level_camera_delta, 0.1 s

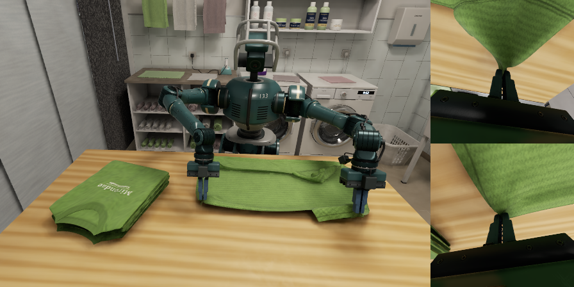R -34 569 688, -1 93 -37, 100 0 -2, 4. L 443 516 575, 0 95 -30, 100 -1 -3, 4. Base. Camera 621, 1 46 89, 100 -2 0

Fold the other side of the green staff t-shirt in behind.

R500493507497500500496 L500484516500500500502 B500500500
